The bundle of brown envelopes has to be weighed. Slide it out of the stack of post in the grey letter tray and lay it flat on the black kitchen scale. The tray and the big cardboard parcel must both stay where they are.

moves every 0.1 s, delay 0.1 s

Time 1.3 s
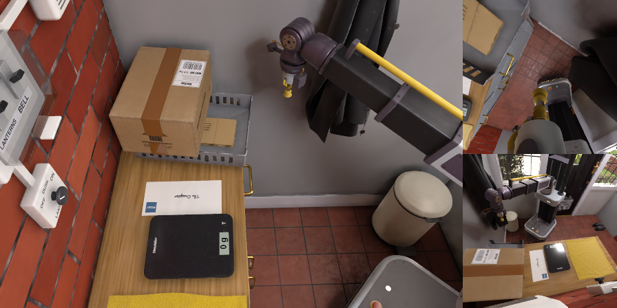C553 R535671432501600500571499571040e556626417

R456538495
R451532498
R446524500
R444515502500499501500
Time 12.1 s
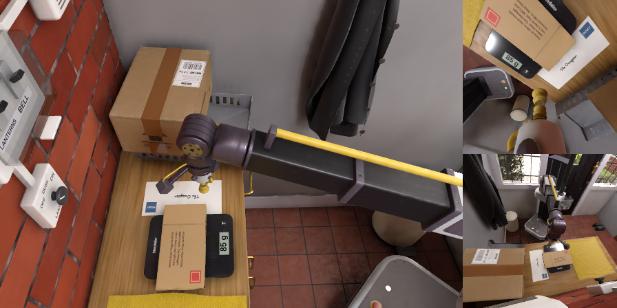C553 R480671355500600500420500560040e504628351

done
